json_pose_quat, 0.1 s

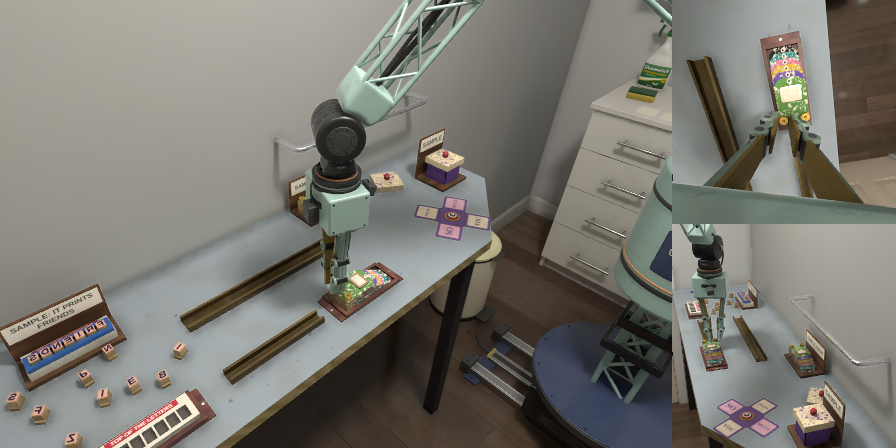R 758 -506 63, 0 0 -100, 34 94 0, 21. Camera 1249 4 726, -56 -58 -59, -72 69 1
{"arm": {"position": [0.758, -0.506, 0.063], "rotation": [0.003, 0.172, 0.985, -0.002], "gripper": 0.021}}

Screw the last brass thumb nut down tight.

{"arm": {"position": [0.757, -0.506, 0.063], "rotation": [0.003, -0.001, 1.000, -0.001], "gripper": 0.020}}
